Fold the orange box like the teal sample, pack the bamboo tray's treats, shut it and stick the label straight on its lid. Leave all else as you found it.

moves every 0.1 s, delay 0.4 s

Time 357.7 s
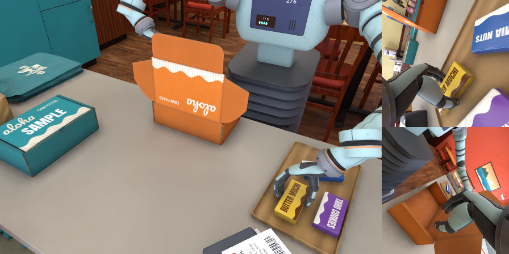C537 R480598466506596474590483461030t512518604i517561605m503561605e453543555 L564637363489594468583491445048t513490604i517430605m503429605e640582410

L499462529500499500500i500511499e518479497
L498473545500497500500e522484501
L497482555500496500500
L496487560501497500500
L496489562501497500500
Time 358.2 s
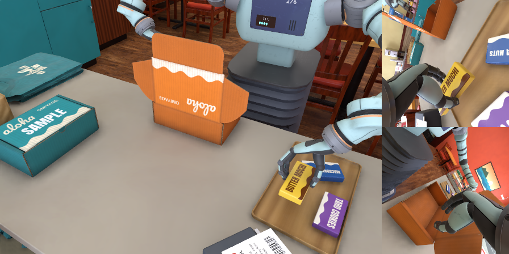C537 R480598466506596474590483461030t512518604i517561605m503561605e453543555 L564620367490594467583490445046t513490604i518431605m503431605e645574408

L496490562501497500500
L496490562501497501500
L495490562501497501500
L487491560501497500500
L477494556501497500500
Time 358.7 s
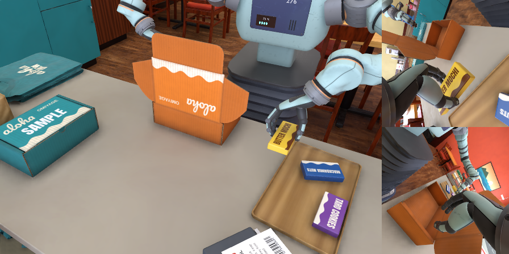C537 R480598466506596474590483461030t512518604i517561605m503561605e453543555 L561612398492594466587489451046t513490605i518431605m503431605e655567409

L463497545
L451499535
L446500530e433511503
L445501527e435510510
L445501526e439507515
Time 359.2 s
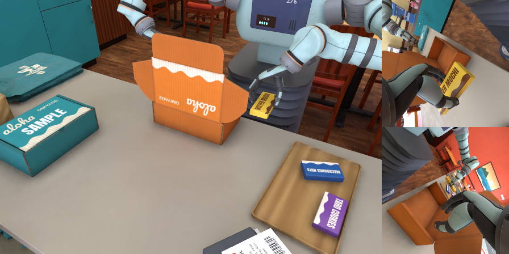C537 R480598466506596474590483461030t512518604i517561605m503561605e453543555 L552608429494594466589490456046t513490605i518431605m503431605e645567406

L446501526
L445501526
L447501524
L460500519
L474499512t502483497m501506499
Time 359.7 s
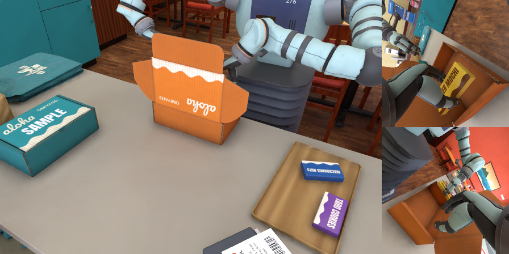C537 R480598466506596474590483461030t512518604i517561605m503561605e453543555 L521610444495594466589489456046t513490605i518431605m503431605e609571408

L488499505
hold
hold
hold
hold
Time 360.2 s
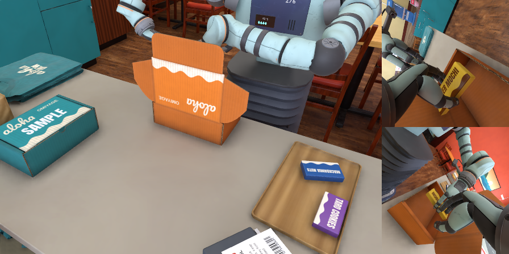C537 R479598466506596474590483461030t512518604i517561605m503561605e453543555 L499611454495594466589489456046t513490604i518431605m504431605e585571420

hold
L501498500
hold
hold
L501511499
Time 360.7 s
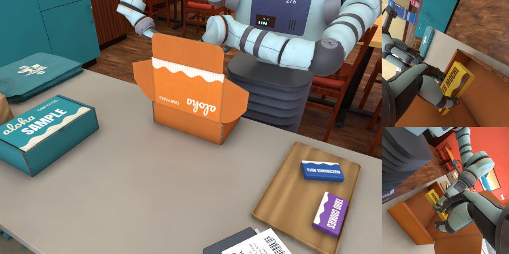C537 R480598466506596474590483461030t512518604i517561605m503561605e453543555 L498611454494594466589490456046t514490604i518431605m504431605e585571421

L501524498
L501532498
L500535498
L500533499
L501530501
L502525501
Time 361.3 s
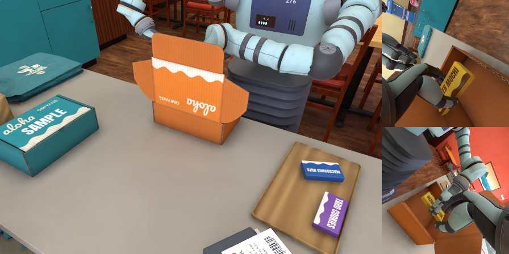C537 R480598466506596474590483461030t512518604i517561605m503561605e453543555 L498621453494594466589490456046t514490604i518431605m504431605e586577422

L502518500t500487498i499508499m500505499
L502509501t500496500i500503500m500502500
Lt500501500i500499500m500499500
Lt500501500i501498500m500498500
Lt500501500i501497500m500498500
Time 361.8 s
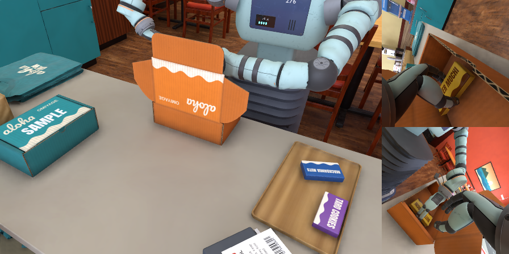C537 R480598466506596474590483461030t512518604i517561605m503561605e453543555 L498636453494594466589490456046t514490604i518431605m504431605e587585425

Lt500501500i501497500m500497500
Lt500505500i501493500m500494500
Lt500506500i501492500m500495500
Lt499504500i501491500
Li501491500
